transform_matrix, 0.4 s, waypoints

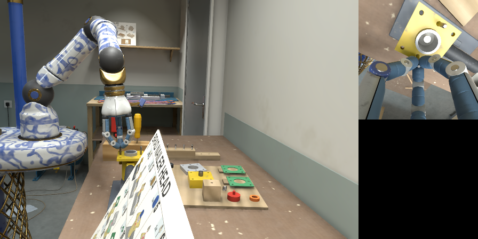R 390 -318 159, 10 -1 -100, 3 -100 1, 2, tips 0 -8 146, 8 5 146, -8 4 146. Base. Camera 443 -1198 400, 14 97 -18, 99 -14 3
matrix: 0.995 0.026 0.097 0.390 0.027 -1.000 -0.010 -0.318 0.096 0.012 -0.995 0.159; gripper: 0.002; thumb: 0.000 -0.008 0.146; index: 0.008 0.005 0.146; middle: -0.008 0.004 0.146
base: 0.000 0.000 0.000

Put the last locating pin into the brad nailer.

matrix: 0.995 0.027 0.096 0.390 0.028 -1.000 -0.009 -0.318 0.096 0.012 -0.995 0.155; gripper: 0.000; thumb: 0.000 -0.007 0.145; index: 0.006 0.004 0.145; middle: -0.006 0.004 0.144
